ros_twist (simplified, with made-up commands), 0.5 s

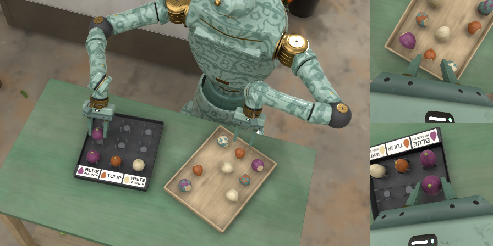R 672 -303 72, 48 13 -86, 27 -96 0, 46. L 466 203 91, 44 5 -90, 12 -99 0, 49. Base. Camera 1446 366 1739, -49 -20 -85, -43 90 3

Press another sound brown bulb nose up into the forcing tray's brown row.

right_twist: {linear: {x: -0.001, y: -0.002, z: -0.047}, angular: {x: 0.01, y: -0.02, z: -0.03}}
right_gripper: {position: 0.036}
left_twist: {linear: {x: 0.011, y: 0.003, z: -0.040}, angular: {x: 0.00, y: 0.00, z: -0.01}}
left_gripper: {position: 0.049}
cmd_vel: {linear: {x: 0.000, y: 0.000}, angular: {z: 0.000}}
